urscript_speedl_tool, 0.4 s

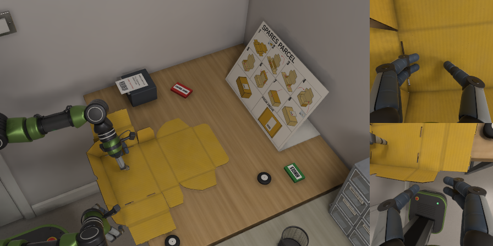R -234 1283 627, 23 87 44, 60 23 -77, 47, tips 0 -33 145, 12 32 147, -12 31 147. L -219 1328 897, 25 96 12, 25 5 -97, 48, tips 0 33 146, 12 -32 147, -12 -32 147. Base. Camera 2121, 0 78 63, 100 0 0

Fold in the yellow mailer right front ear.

speedl(in_tool([-0.026, 0.027, 0.106, 0.01, 0.00, -0.01]), a=5) # right
rq_move(158) # right
set_thumb([0.000, 0.000, 0.000]) # right
set_index([0.000, 0.000, 0.000]) # right
set_middle([0.000, 0.000, 0.000]) # right
speedl(in_tool([-0.012, 0.000, 0.034, 0.00, 0.00, 0.00]), a=5) # left
rq_move(158) # left
set_thumb([0.000, 0.000, 0.000]) # left
set_index([0.000, 0.000, 0.000]) # left
set_middle([0.000, 0.000, 0.000]) # left
set_base([0.000, 0.000, 0.000])
